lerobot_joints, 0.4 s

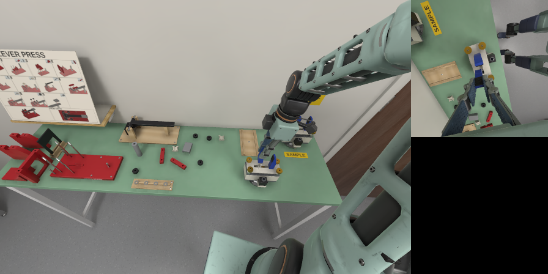R joints 17 16 24 122 -1 44 -95, 409 58 183, -3 10 -99, -98 -20 1, 19. Torso joints 430. Base. Camera -7 157 712, 61 18 -77, 29 -96 0
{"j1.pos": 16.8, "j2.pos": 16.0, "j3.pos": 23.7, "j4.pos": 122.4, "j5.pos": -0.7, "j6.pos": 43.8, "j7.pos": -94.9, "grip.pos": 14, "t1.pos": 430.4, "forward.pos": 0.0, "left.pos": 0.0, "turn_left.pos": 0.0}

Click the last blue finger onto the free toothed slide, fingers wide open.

{"j1.pos": 17.0, "j2.pos": 15.7, "j3.pos": 23.4, "j4.pos": 123.0, "j5.pos": -1.2, "j6.pos": 43.4, "j7.pos": -95.1, "grip.pos": 7, "t1.pos": 430.1, "forward.pos": 0.0, "left.pos": 0.0, "turn_left.pos": 0.0}
